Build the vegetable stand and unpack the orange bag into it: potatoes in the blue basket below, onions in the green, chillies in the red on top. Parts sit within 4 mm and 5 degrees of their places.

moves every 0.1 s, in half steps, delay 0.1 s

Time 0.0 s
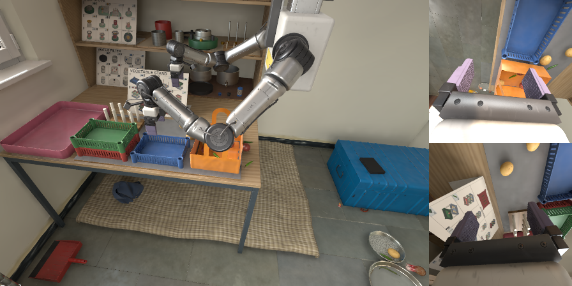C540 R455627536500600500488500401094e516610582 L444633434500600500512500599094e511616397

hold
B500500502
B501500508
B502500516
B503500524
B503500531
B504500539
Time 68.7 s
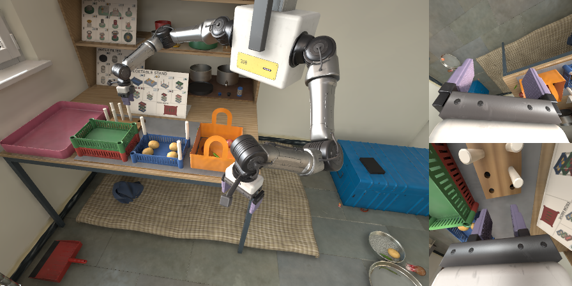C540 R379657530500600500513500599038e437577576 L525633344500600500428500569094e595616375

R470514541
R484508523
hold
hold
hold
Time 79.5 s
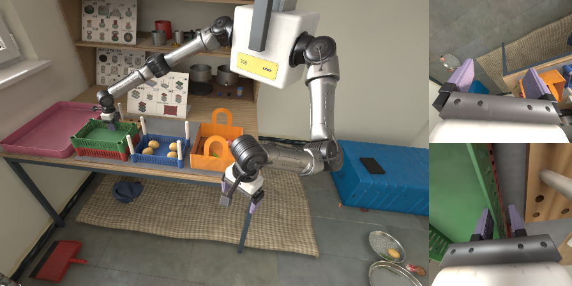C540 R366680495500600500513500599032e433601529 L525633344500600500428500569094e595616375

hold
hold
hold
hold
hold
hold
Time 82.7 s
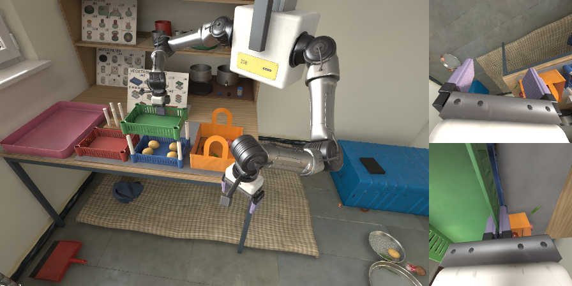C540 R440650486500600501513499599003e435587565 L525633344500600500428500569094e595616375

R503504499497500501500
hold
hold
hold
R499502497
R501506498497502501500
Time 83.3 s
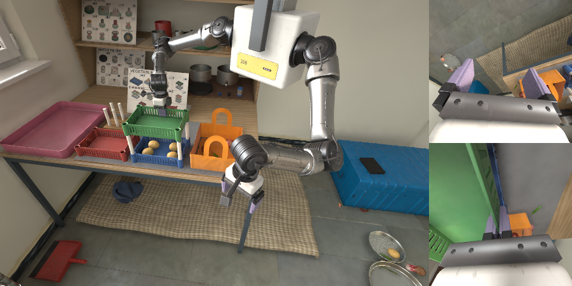C540 R440650485500600500513500599003e435588565 L525633344500600500428500569094e595616375

R501510498
R500510500
R498510499
R500510500
R500510500
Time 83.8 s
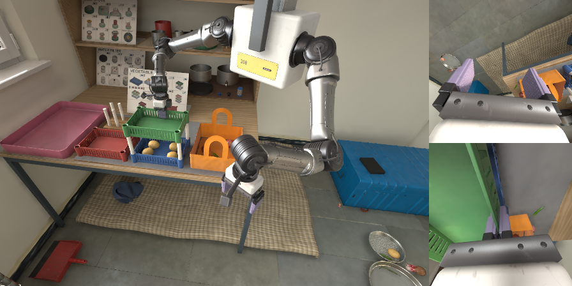C540 R440653485499600499514501599003e436589565 L525633344500600500428500569094e595616375

R500510500
R501510498
R501510498
R500510500
R498510499
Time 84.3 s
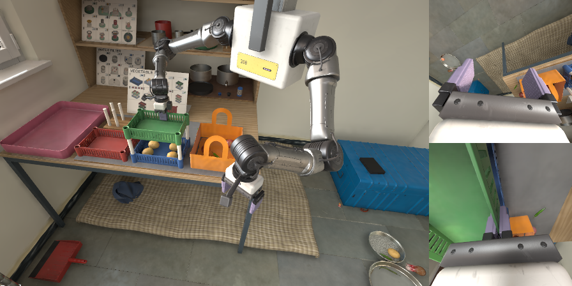C540 R441657485500600499514501599003e436590565 L525633344500600500428500569094e595616375

R498510499
R500508500
hold
R500500500
hold
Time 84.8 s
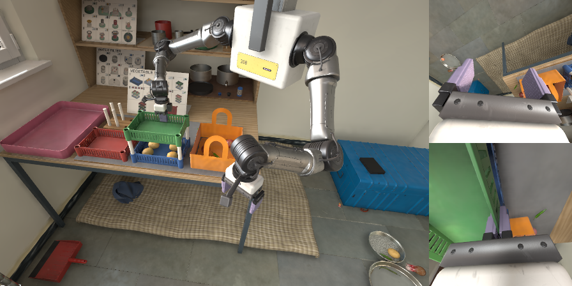C540 R441658485500600499514501599003e436591564 L525633344500600500428500569094e595616375

hold
hold
R500500500500500500521
hold
hold
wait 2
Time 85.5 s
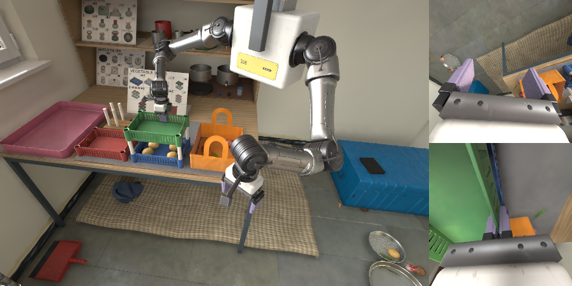C540 R441658485500600500514500599007e436591564 L525633344500600500428500569094e595616375

hold
hold
hold
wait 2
R500478500500500500540
R500454500500500500540
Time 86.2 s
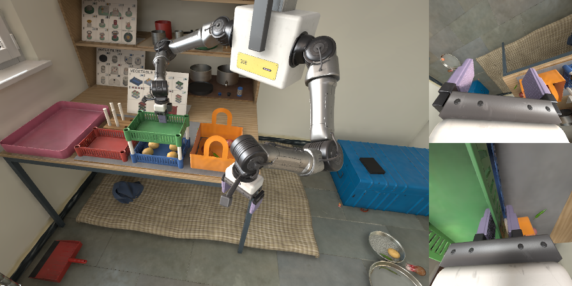C540 R441657485500600499514501599024e436591565 L525633344500600500428500569094e595616375

R501428498499498502540
R511414496501498503540
R541416489501496503540
R572430482501494503540
R593448475502492505537e487518455
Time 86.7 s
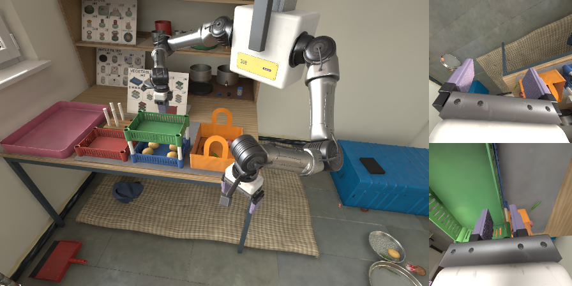C540 R446639484498600499512501599043e434586564 L525633344500600500428500569094e595616375

R598464473501490507500e489532436
R601488473501490507500e496550424
R603512473503488508500
R598540475502488510500
R588560477500488509500
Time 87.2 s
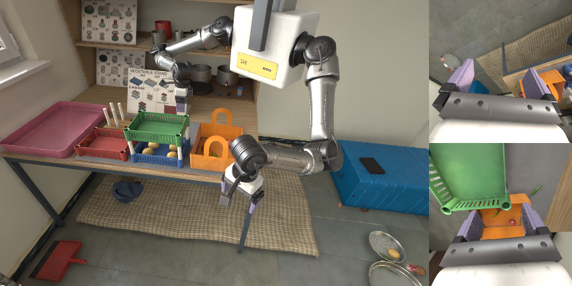C540 R474636476490599500501500600076e434600544 L525633344500600500428500569094e595616375

R574576481500488509500
R566586484500488509500
R562590484501490507500
R562588484499490506500
R559584485499492506500
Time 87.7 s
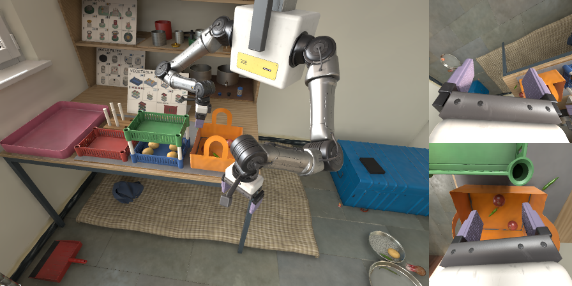C540 R490656472483599499492499600076e445618532 L525633344500600500428500569094e595616375

R554576487499494506500
R541560489498496504500
R529544492499496502500
R515524496
hold
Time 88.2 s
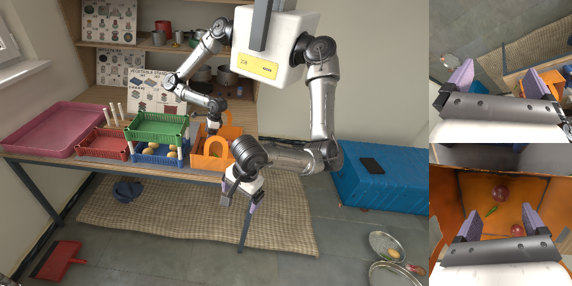C540 R501672469479598498487500599076e453626527 L525633344500600500428500569094e595616375

hold
hold
hold
R490526502
R483554503
R479572503
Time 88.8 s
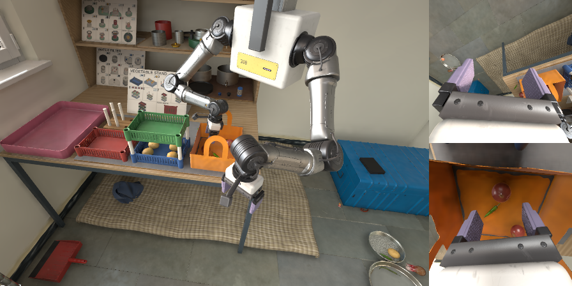C540 R500676469479598498487500599076e453626529 L525633344500600500428500569094e595616375

R480576499
R483570498
R487558498
R491544500
R494532499
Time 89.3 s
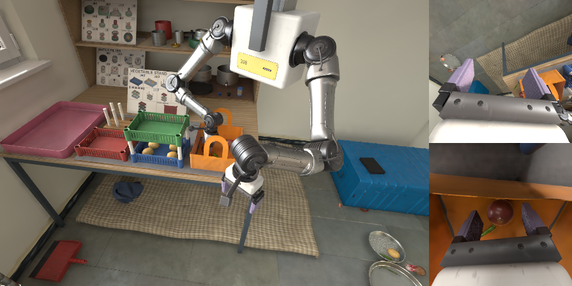C540 R496694469479598498487500599076e455628531 L525633344500600500428500569094e595616375

R496516500
hold
R500500500
hold
hold
hold
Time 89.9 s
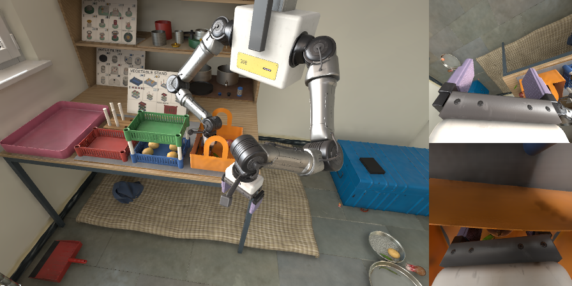C540 R495697469479598498487500599076e455628531 L525633344500600500428500569094e595616375

R500498500500500500463
hold
R500500500
hold
hold
hold
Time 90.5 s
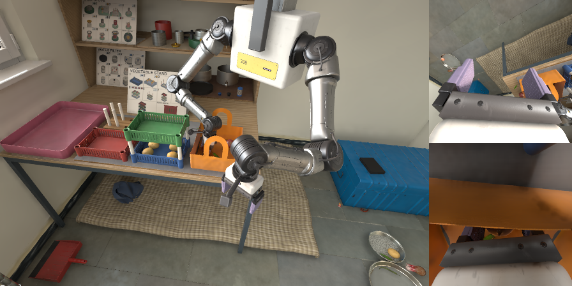C540 R495697469479598498487500599055e455628531 L525633344500600500428500569094e595616375

hold
hold
hold
hold
R504480500
R508454502
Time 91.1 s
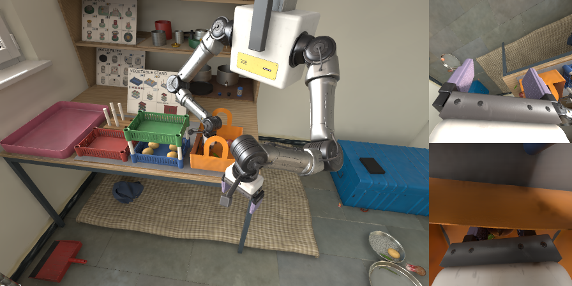C540 R496696469479598498487500599049e455628531 L525633344500600500428500569094e595616375

R507426499500498500500
R501408498500496500500
R487398494500492500500
R476396490500490500500
R466398487500488500500
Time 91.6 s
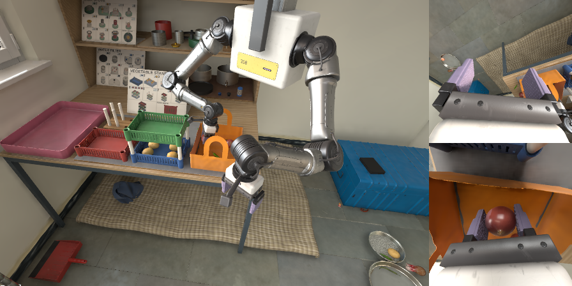C540 R495672468480598496482500598049e448622530 L525633344500600500428500569094e595616375

R460400486500486500500
R451404486502484501500
R442408486502482501500
R430418487500480500500
R420430489500478500500
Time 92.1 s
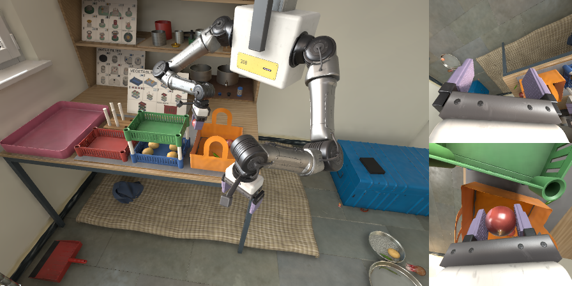C540 R479646465480598493466500594049e437607530 L525633344500600500428500569094e595616375

R409446490500478500500
R401462488500476500500
R395480490500474500500
R393492491500474500500
R392502493500476500500
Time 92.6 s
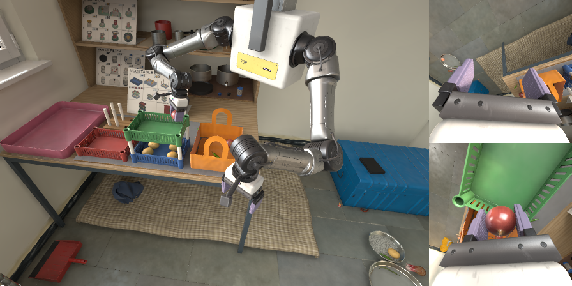C540 R455639462483598489447500585049e429590542 L525633344500600500428500569094e595616375

R393508491499476502500
R393516491499476502500
R394524492500476500500
R402538491500478500500
R414550488499482502500
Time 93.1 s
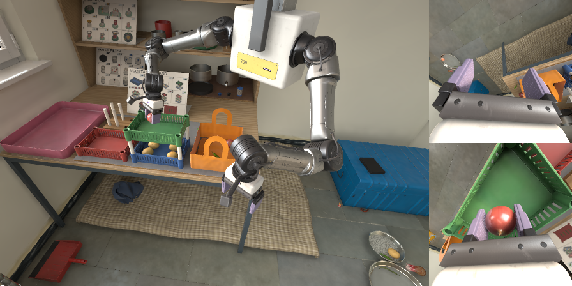C540 R427644460486598486431500572049e429585547 L525633344500600500428500569094e595616375

R441560488499488502500
R468564488
R488556492
R496542494
R500520496
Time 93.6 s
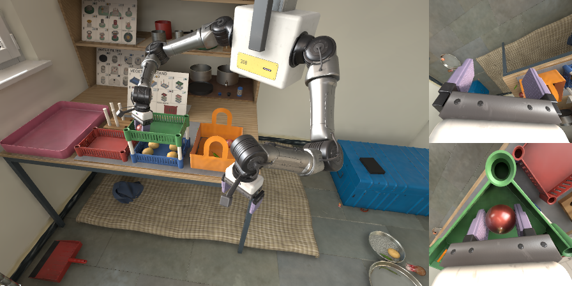C540 R418659457486598485427500568049e430590543 L525633344500600500428500569094e595616375

R501508498
hold
hold
R500500500
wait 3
R502500501500500500514
R502500501500500500512
hold
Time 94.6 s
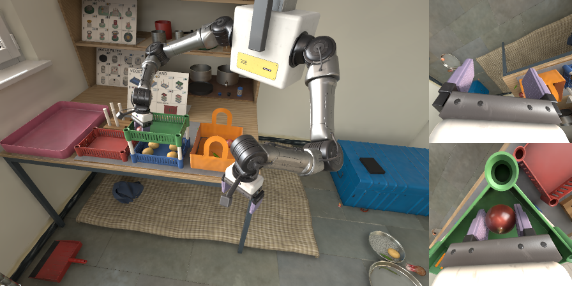C540 R418659457486598485427500568049e430591543 L525633344500600500428500569094e595616375

hold
hold
hold
hold
hold
